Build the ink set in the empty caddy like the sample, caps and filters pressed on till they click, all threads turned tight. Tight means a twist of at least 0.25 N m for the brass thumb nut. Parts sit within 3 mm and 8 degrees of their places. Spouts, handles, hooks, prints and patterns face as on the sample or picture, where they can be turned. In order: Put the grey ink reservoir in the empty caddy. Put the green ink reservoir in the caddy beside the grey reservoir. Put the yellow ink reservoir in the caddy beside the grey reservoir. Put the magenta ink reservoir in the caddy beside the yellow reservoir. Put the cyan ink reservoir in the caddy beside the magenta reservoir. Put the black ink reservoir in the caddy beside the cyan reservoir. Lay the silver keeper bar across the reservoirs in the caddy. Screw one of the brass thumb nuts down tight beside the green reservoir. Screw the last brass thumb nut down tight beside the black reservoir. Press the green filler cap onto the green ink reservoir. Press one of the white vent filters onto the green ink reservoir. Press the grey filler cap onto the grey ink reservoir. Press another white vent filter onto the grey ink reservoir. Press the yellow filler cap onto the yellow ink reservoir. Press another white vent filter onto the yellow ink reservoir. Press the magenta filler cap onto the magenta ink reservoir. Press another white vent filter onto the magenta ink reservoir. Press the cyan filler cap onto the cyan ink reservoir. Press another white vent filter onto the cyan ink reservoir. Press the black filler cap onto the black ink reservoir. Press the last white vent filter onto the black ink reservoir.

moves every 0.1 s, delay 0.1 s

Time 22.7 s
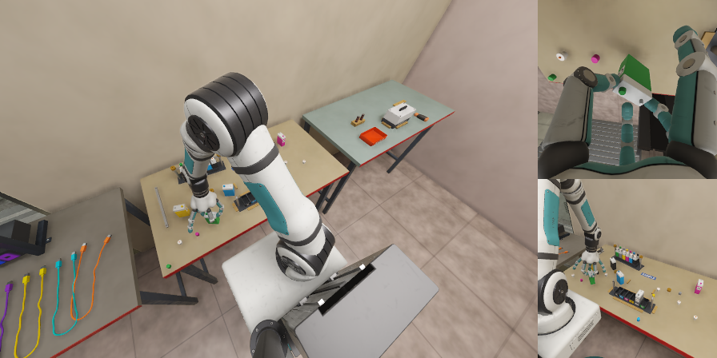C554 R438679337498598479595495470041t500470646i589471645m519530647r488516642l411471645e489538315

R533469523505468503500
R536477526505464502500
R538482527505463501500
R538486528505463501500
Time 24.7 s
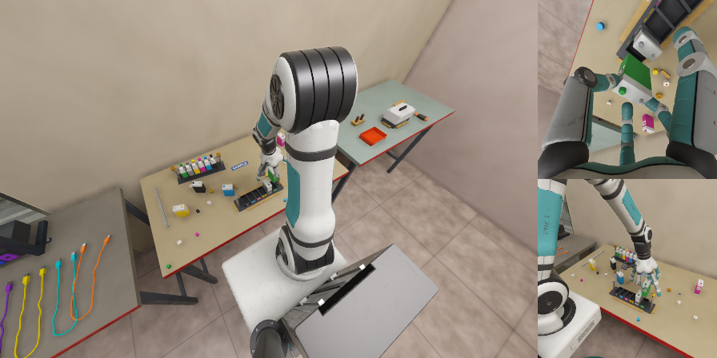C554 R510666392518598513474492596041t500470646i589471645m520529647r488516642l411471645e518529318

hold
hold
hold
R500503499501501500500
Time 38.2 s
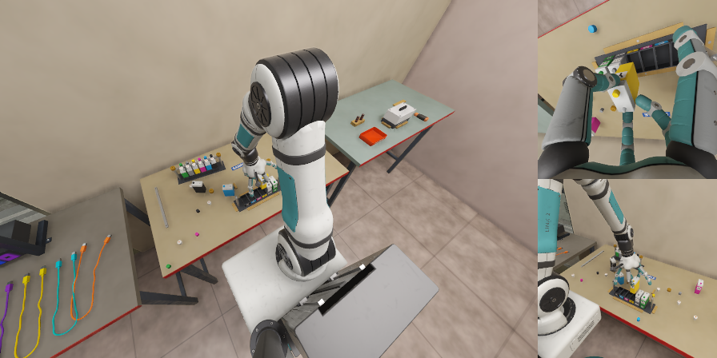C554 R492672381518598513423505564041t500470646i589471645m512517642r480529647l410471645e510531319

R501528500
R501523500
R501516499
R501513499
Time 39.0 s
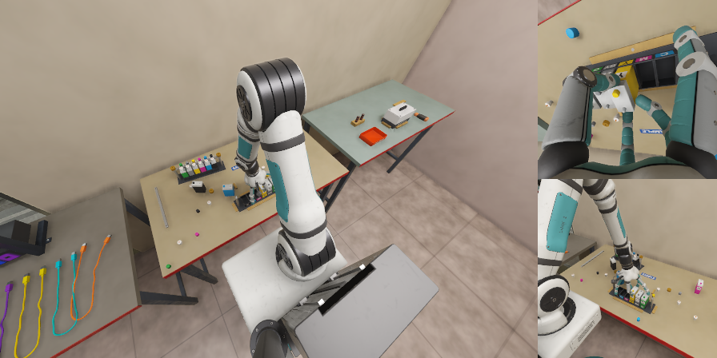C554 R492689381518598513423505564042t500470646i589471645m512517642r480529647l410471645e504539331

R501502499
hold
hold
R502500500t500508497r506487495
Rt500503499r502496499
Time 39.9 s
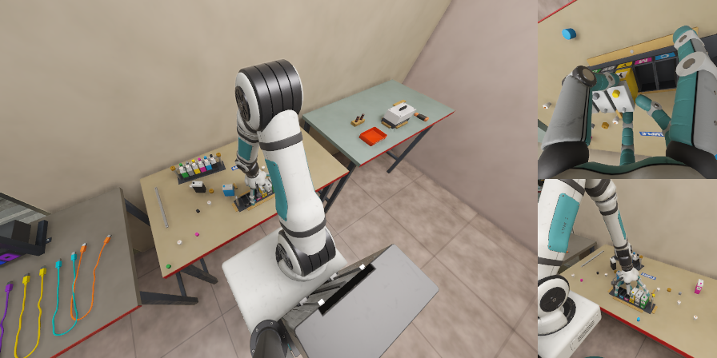C554 R492690381518598513423505564045t500468646i589471645m513517642r479531647l410471645e503539331

Rt500497500m502503501r498502500
Rt500493500i508498496m507509502r496505499l492498496
Rt500490500i513496492m510514503r494507499l485495491
Rt500488500i513496492m512516503r494508499l484495490
Rt500488500i512496491m511515502r494508500l486495490
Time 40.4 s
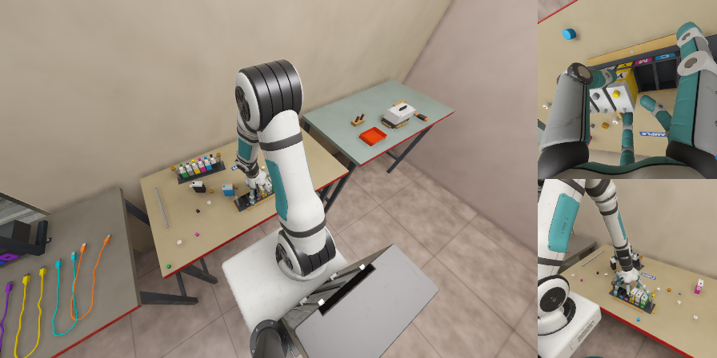C554 R492691381518598513423505564063t500459646i598468640m520528645r474536646l401468640e503539331

Rt500489500i509497494m509513501r494508500l490497492
Rt500492500i507498495m507510501r495506500
Rt500495500i505498497r497503500
Ri504498496r499501500l498499498
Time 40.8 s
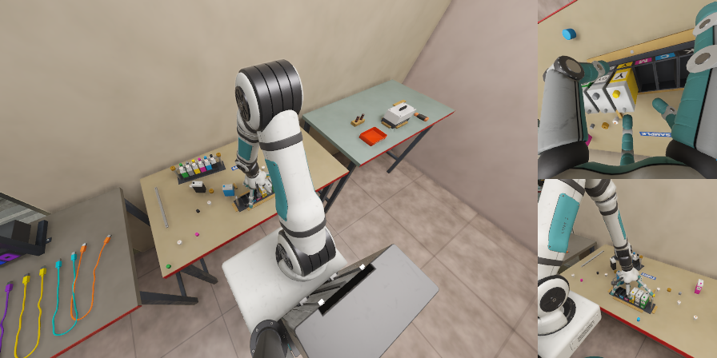C554 R492690381518598513423505564089t500447646i608465633m530541646r469544646l389464631e503539331

hold
hold
hold
hold
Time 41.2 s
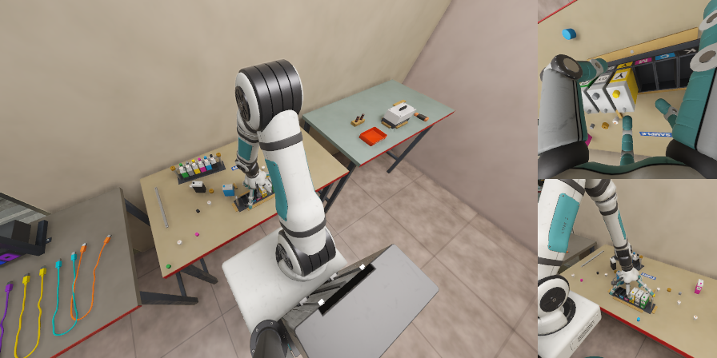C554 R492690381518598513423505564094t500445646i612463629m532544647r468545646l388463629e503539331

Ri501500500
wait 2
R501498500
R501497500
R501494499
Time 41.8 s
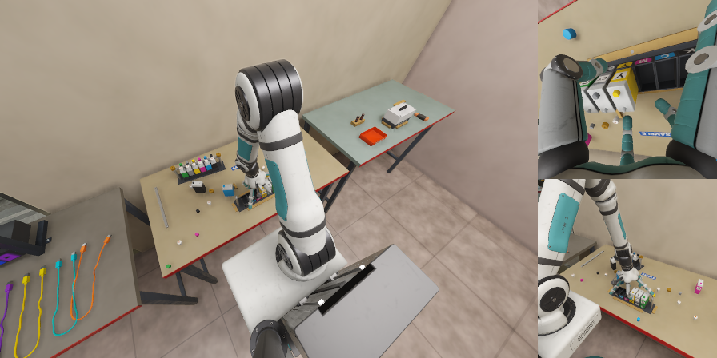C554 R492690381518598513423505564094t500445646i613463629m532544647r468545646l388463629e504539331

R501486499
R502478503
R507475519
R513476538499499500500
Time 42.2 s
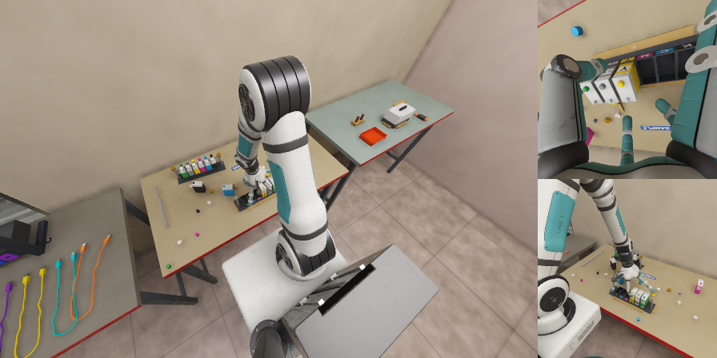C554 R492683382518598513423505564094t500445646i613463629m532544647r468545646l388463629e506536328

R516482550
R517488555500499500500
R518493556500498499500
R518495556
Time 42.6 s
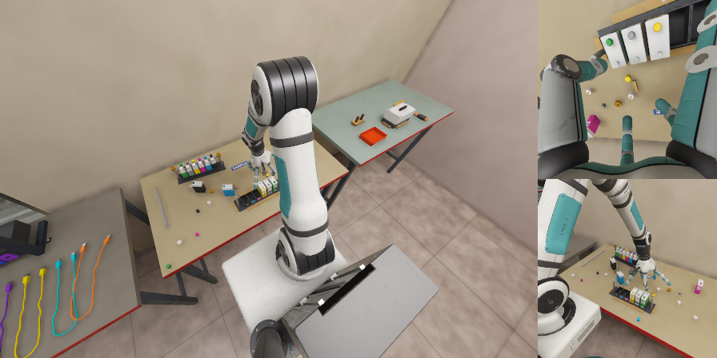C554 R498677404517598512422506563094t500445646i613463629m532544647r468545646l388463629e510538332

R518496556501499500500
R518497556501498500500
R518499556
R518500556
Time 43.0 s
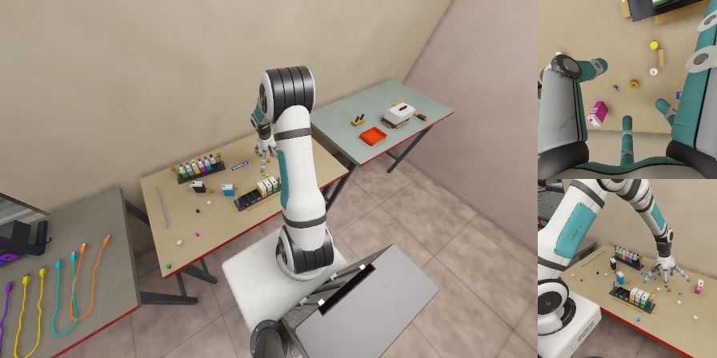C554 R505676429518598512421507560094t500445646i613463629m532544647r468545646l388463629e513546345

R518501556501499500500
R518501556501498499500
R517502556
R517504555501499500500
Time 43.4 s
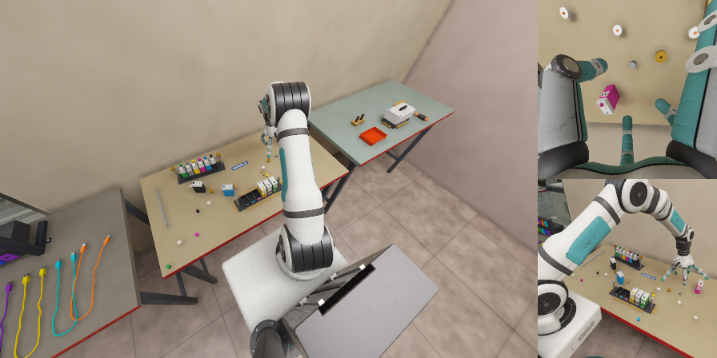C554 R513677453518598512420507559094t500445646i613463629m532544647r468545646l388463629e515560358

R515505548501499500500
R513505542
R509504532
R507504522
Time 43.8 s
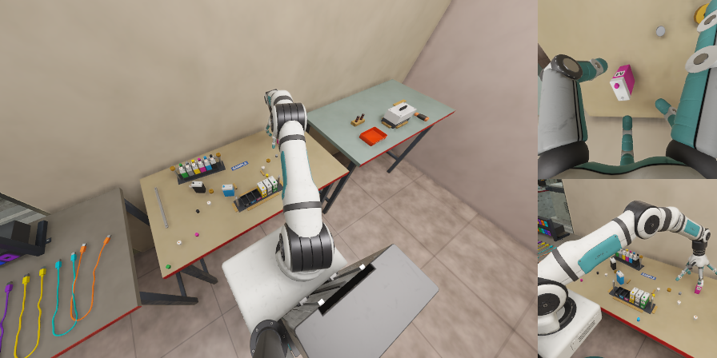C554 R519680475518598512419508558094t500445646i613463629m532544647r468545646l388463629e518585371

R504502513
R502501506
R500499502
hold
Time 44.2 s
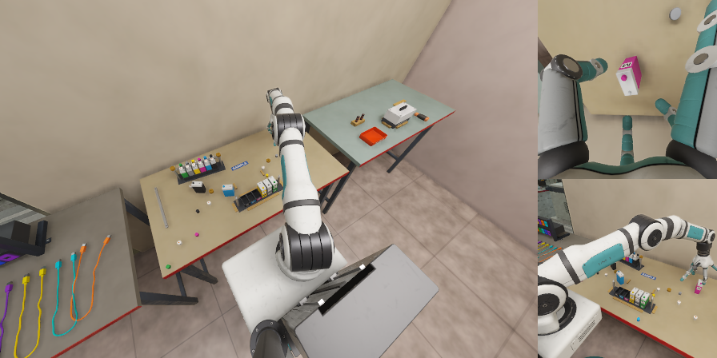C554 R520681479518598513419507558094t500445646i613463629m532544647r468545646l388463629e519592373

R500498499
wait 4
R499498498
hold
hold
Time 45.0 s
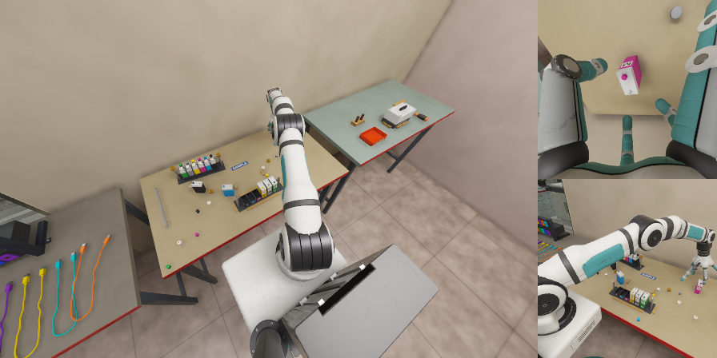C554 R520680479518597513419507558094t500445646i613463629m532544647r468545646l388463629e518592373

hold
R500503499t500502500m499498500r501498500
R500508499t500506500m497495500r503495500
R500517498t500509500m495492500r505493500
R500523498t500511500m493491500r507491500
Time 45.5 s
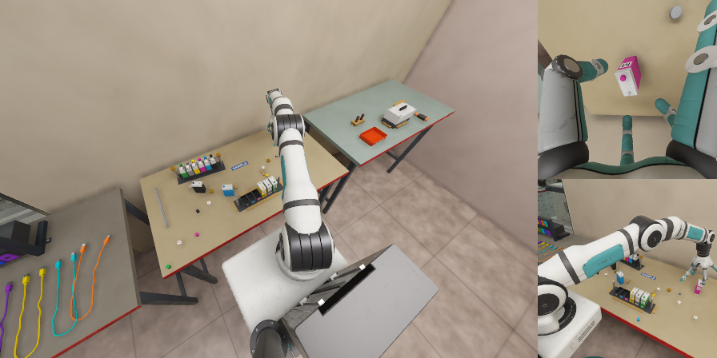C554 R520683479518597513419507558087t500449646i613463629m531542647r469542646l388463629e518594373

R500521498t500511500m493491500r507491500
R500513499t500511500m493491500r507490500
R500506499t500511500m493490500r507491500
R500502499t500501500m499499500r501499500
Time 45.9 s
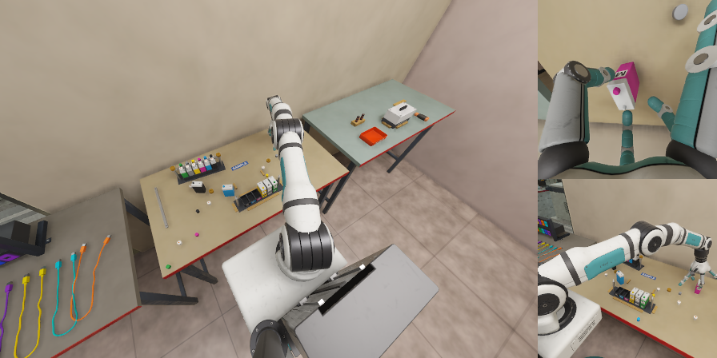C554 R520691479518597513419507558060t500463646i613463629m523531647r477531647l388463629e518598374

R500500498t500506498i498501501m496495498r503496498l502501502
Rt500510496i496502504m495493496r505493497l506502505
Rt500515494i494502505m492488495r508488495
Rt500512496i494502505m494491497l506502505
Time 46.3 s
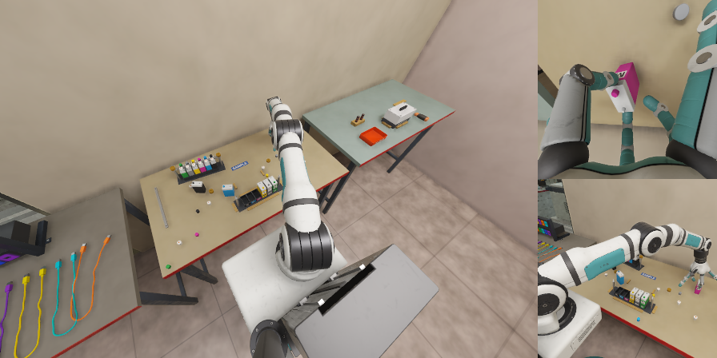C554 R520692479518597513419507558050t500468645i611464631m519526645r480529646l389464631e518598374

Ri494502505m496495498l506502505
Ri494502505r506486496l506502505
Rt500510496i494502504m499499500l506502504
Ri494502504r506485495l506502504
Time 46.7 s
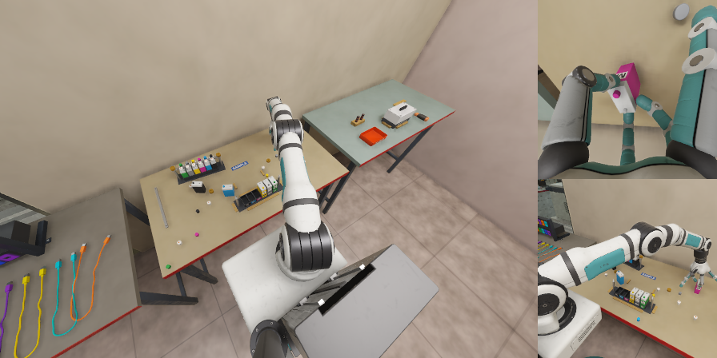C554 R520692479518597513419507558042t500470645i604467637m513517642r481530646l398467638e518598374

Rt500511496i494502504l506502504
R500497499i493502504l507502504
R500495499
R499488497r506484495l504502502
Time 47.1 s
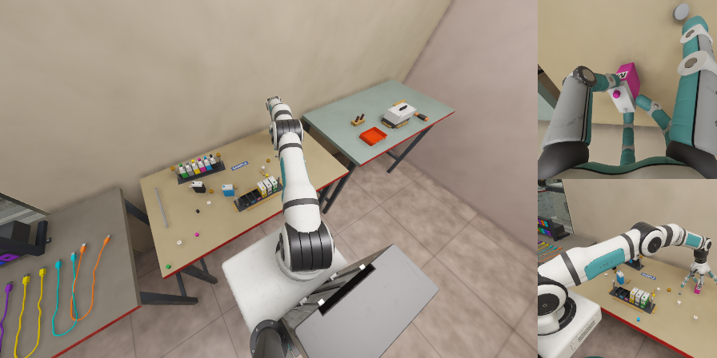C554 R520691479518597513419507558041t500470646i596469642m512517642r481530646l405469642e518598374

R498480492i496501502l504502502
R494476481
R490477470500501500500
R487478461500502500500i497501501r507484494l502500501
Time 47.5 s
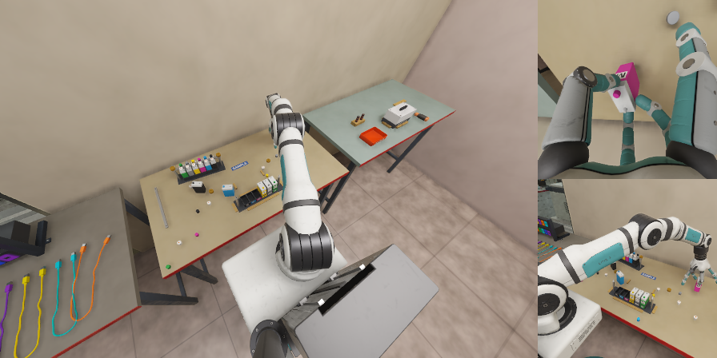C554 R518685475518597513419507558041t500470646i592470644m512517642r481530647l409471644e518588372

R484479454500502500500
R482480449
R482482447499502500500
R482485447
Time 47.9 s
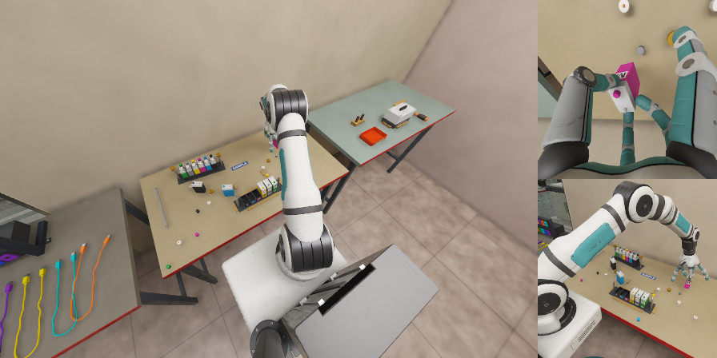C554 R512677457518597514420506560041t500470646i589471645m512517642r481530647l411471645e515565361

R482487447499502500500
R482487447
R482488447499502501500
R482489447
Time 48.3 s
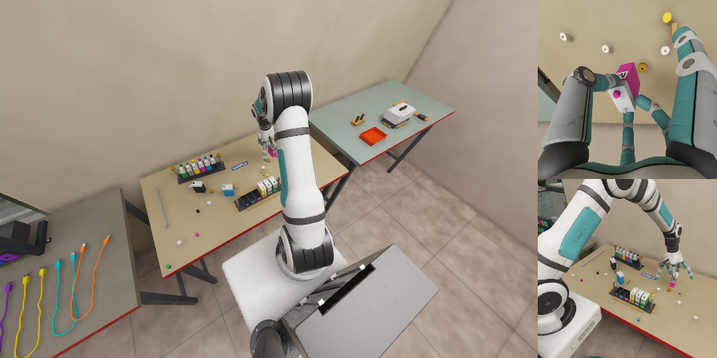C554 R504671435519597513422506562041t500470646i589471645m512517642r481530647l411471645e513549347

R482490447499502500500
R482491447
R482492446500502500500
R482494446
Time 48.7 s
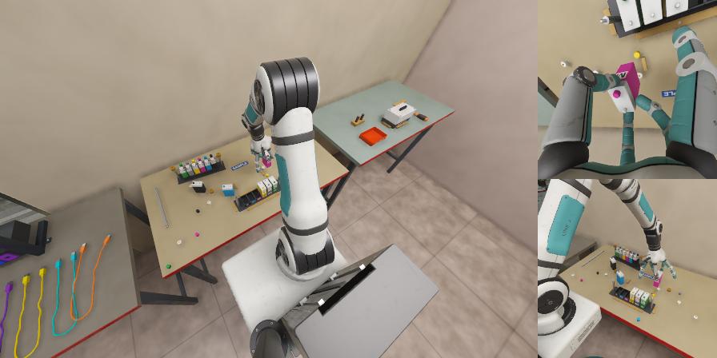C554 R496667409519597513424506564041t500470646i589471645m512517642r481530647l411471645e511536329

R482495447499501501500
R483497450499501501500
R485500454t500510496r507483493
R488502463499501500500
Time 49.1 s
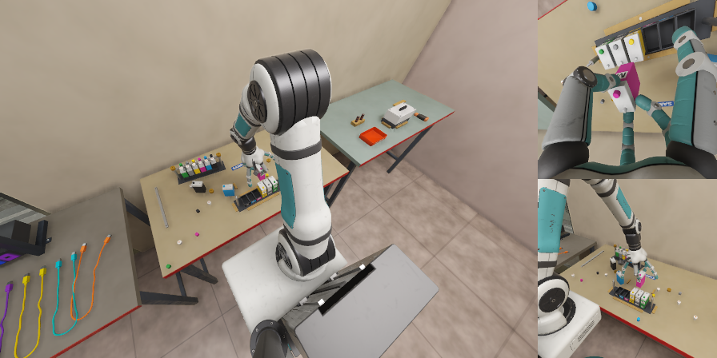C554 R489665389518598513425506566041t500470646i589471645m512517642r481530647l411471645e511531319

R492502475
R496502486
R498501493
R500500496
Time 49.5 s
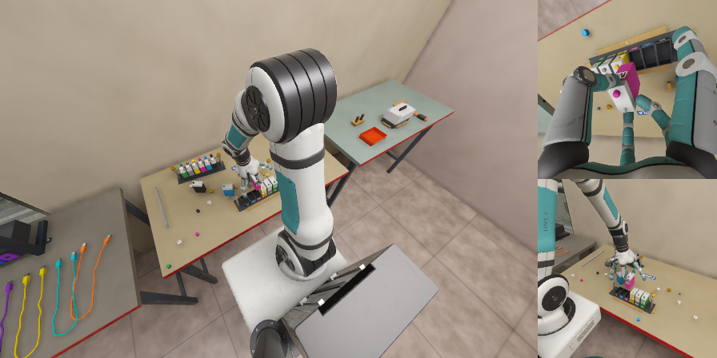C554 R485666377518598512425506566041t500470646i589471645m512517642r481529647l411471645e511529313

hold
hold
hold
hold
R502499500
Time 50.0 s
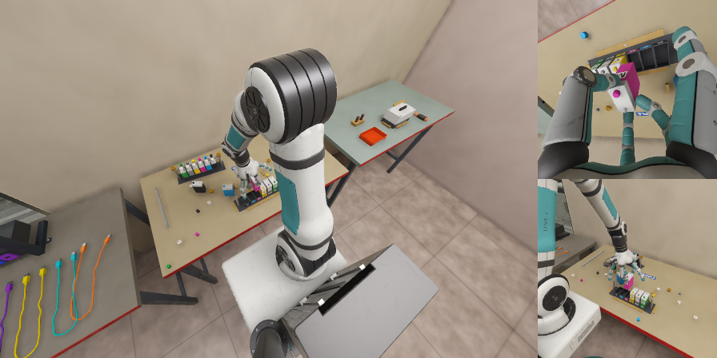C554 R484667376518598512425506566041t500470646i589471645m512517642r481529647l411471645e511529313

R503500501
hold
hold
hold
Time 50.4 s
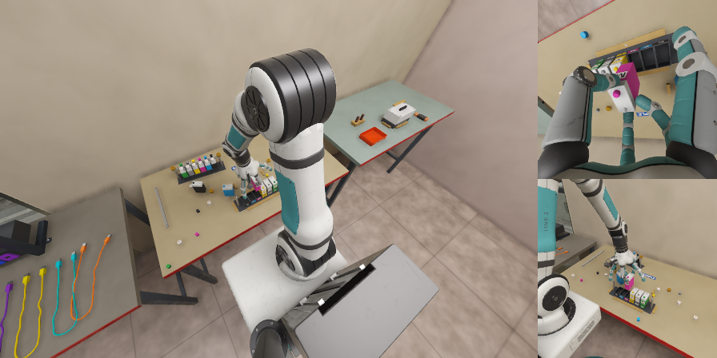C554 R485667377518598511425506566041t500470646i589471645m512517642r481529647l411471645e510529314

R501502499r506483493
R501507499500499501500
R501516500
R501524500501499501500
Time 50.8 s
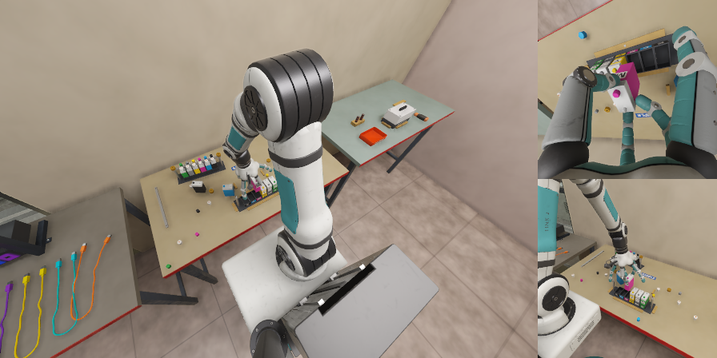C554 R485669377518598512425506566041t500470646i589471645m512517642r480529647l411471645e510530315

R501529500
R501528499
R501522499
R501516499
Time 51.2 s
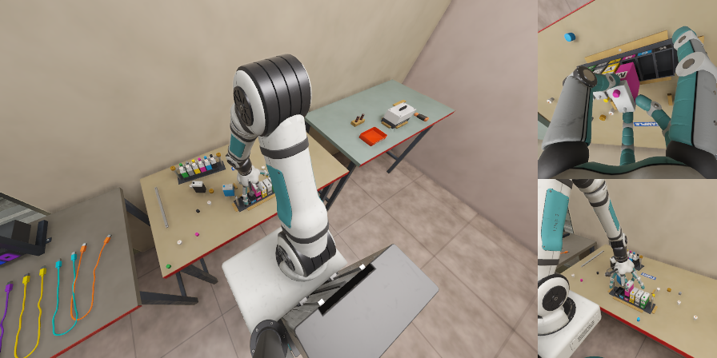C554 R485683377517598512424505565041t500470646i589471645m512517642r480529647l411471645e504535324

R502513499
R501512500
R501511500
R501509499
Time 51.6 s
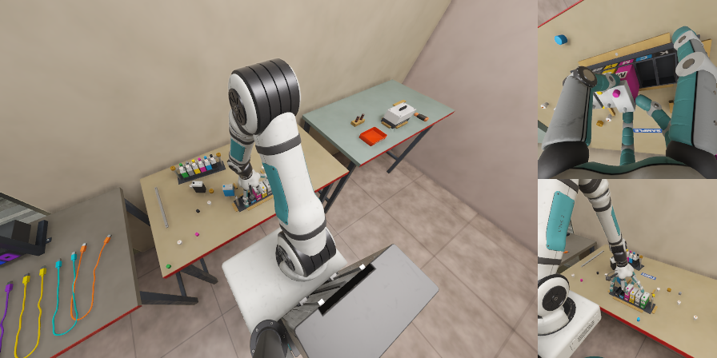C554 R485689377517598512424505565041t500470646i589471645m512517642r480529647l411471645e501538328

R501505499
R502502499
hold
hold
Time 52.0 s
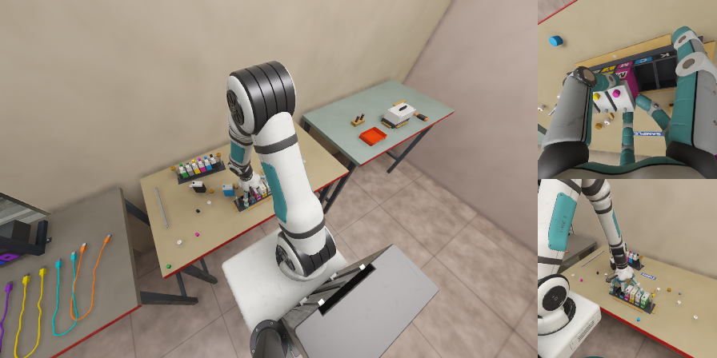C554 R485690377517598512424505565041t500470646i589471645m512517642r480529647l411471645e500539329

R501499500
hold
Rt500508497r505487495
Rt500503499r502495499
Rt500499500r500501500
Rm501501500
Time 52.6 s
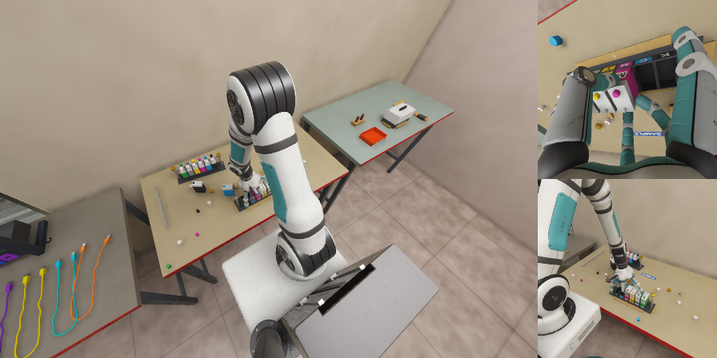C554 R485690377517598512424505565042t500469646i589471645m512517642r480530647l411471645e500539329

Rt500499500r499500500
Rm501502500r499500499
Rt500497500m502503501r498502500
Rt500492500i508497496m507509502r495505499l492498496
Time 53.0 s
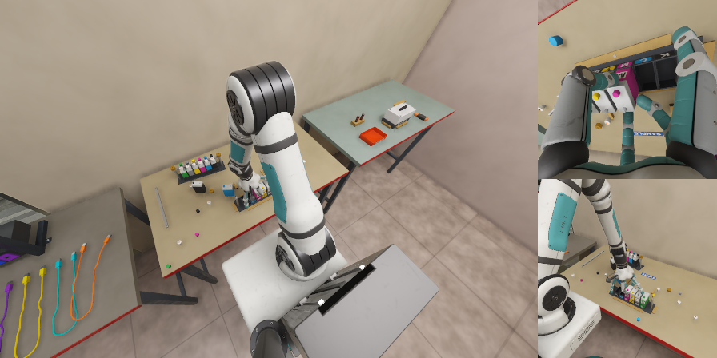C554 R485690377517598512424505565045t500467646i589471645m513518642r479531647l411471645e500539329

Rt500490500i513496492m510514503r493507500l487496492
Rt500489500i513496492m512516503r493508500l484495490
Rt500489500i513496491m511515502r493508500l487496491
Rt500489500i509497494m510513501r493509500l490497492
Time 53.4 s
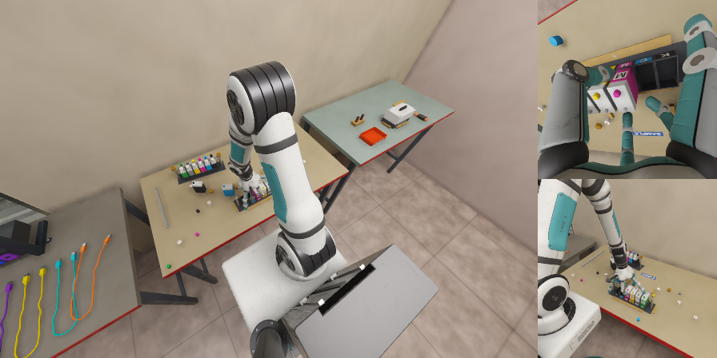C554 R485690377517598512424505565076t500454646i602467637m525534646r472540647l395466636e500539329

Rt500491500i507498495m507510501l492498494
Ri506498495r498503500l495498495
Ri505498496l497499497
Rr501499500
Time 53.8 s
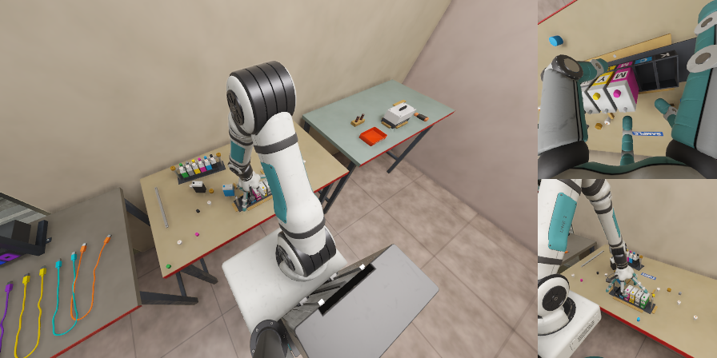C554 R485690377517598512424505565094t500445646i611464631m532544647r467545647l389464630e500539329

hold
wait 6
R501497499
R501494499
R501486499
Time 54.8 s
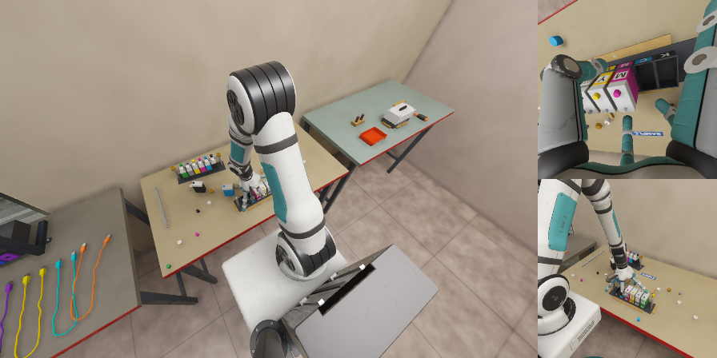C554 R485690377517598512424505565094t500445646i613463629m532544647r468545647l388464629e501538329

R500478500500503501500
R494472502500515503500
R486471504499529505500
R480478506499538505500
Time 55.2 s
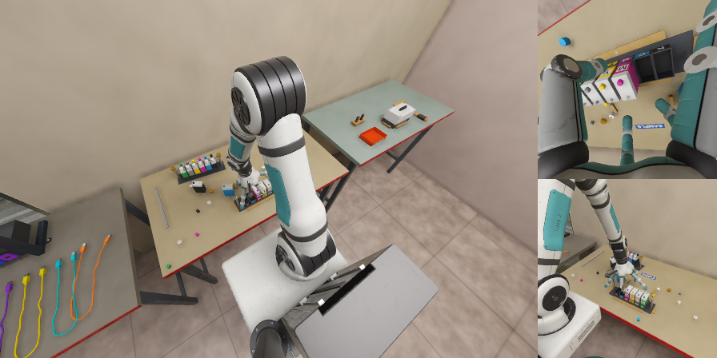C554 R482680377516598510435503576094t500445646i613463629m532544647r468545647l388464629e504534323

R478487506498542505500
R478493506498543505500
R478496506498544504500
R478499506497544502500
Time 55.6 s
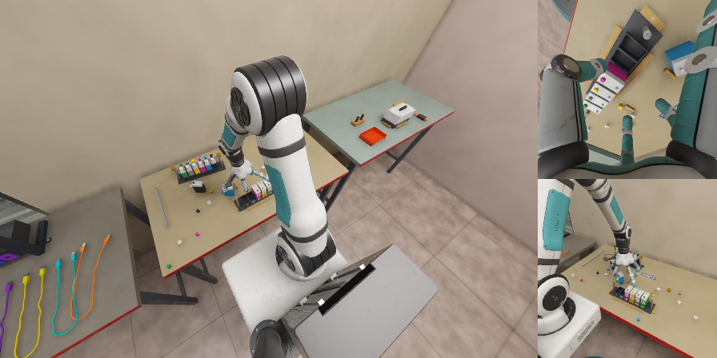C554 R472675379512599499492502600094t500445646i613463629m532544647r468545647l388464629e502536325

R477501506497544501500
R476502507497543500500
R475503506496543499500
R474505506495542497500
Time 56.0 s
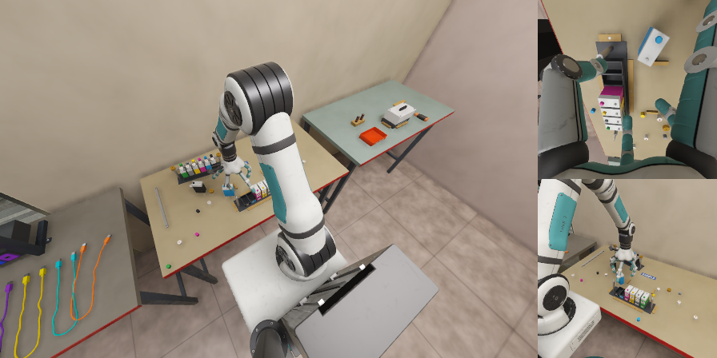C554 R463676381507599489548506587094t500445646i613463629m532544647r468545647l388464629e499540330

R474507507495539497500
R478508506496530497500
R483508504497520498500
R490505502499510499500
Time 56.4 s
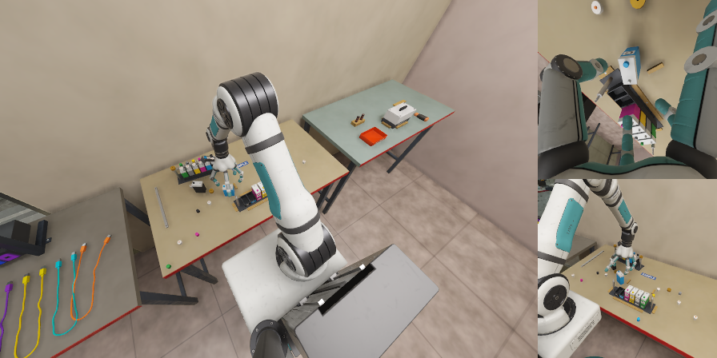C554 R452679384503598479588507548094t500445646i613463629m532544647r468545647l388464629e493547337

R496502501
R500500500
hold
hold
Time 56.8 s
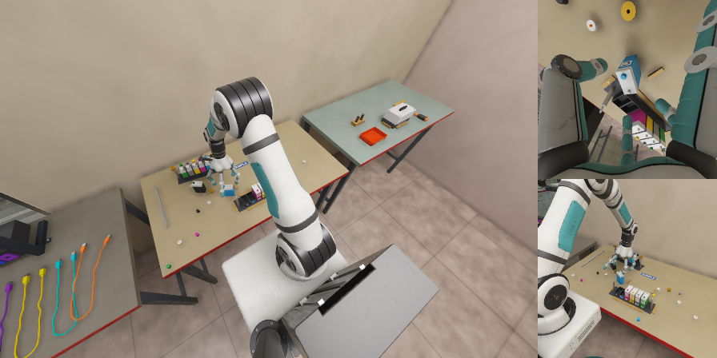C554 R448680384503597478592507540094t500445646i613463629m532544647r468545647l388464629e491549338

R501503500t500503500m498497500r502497500
R501509500500501500500t500507500m496494500r504494500
R502517500t500510500m494492500r506492500
R502522500500501501500t500511500m493491500r506491500
